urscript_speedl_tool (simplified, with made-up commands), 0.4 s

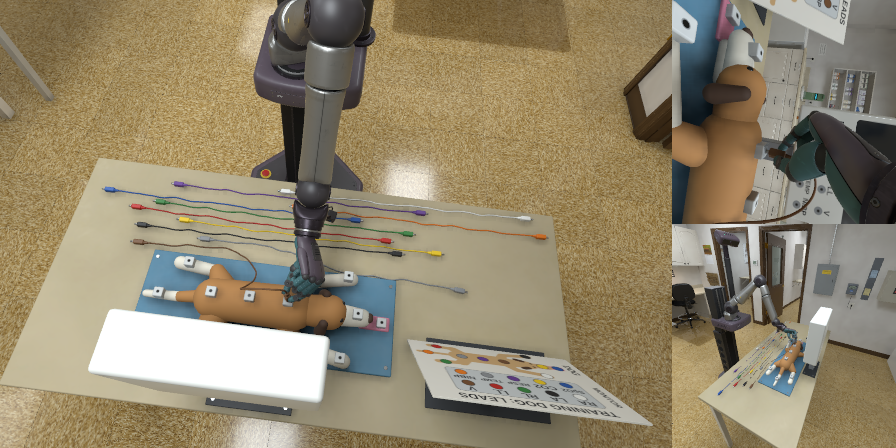R -53 920 272, -61 59 -54, 62 -7 -78, 0, tips 16 37 124, 16 58 125, 6 45 63, -11 43 56, -22 42 51. Base. Camera 1079, 5 90 44, 100 -5 0

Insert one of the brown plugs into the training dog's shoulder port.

speedl(in_tool([0.012, -0.012, 0.011, 0.00, 0.00, 0.00]), a=5)
rq_move(255)
set_thumb([0.000, 0.000, 0.000])
set_index([0.000, 0.000, 0.000])
set_middle([0.000, 0.000, 0.000])
set_ring([0.000, 0.000, 0.000])
set_little([0.000, 0.000, 0.000])
set_base([0.000, 0.000, 0.000])
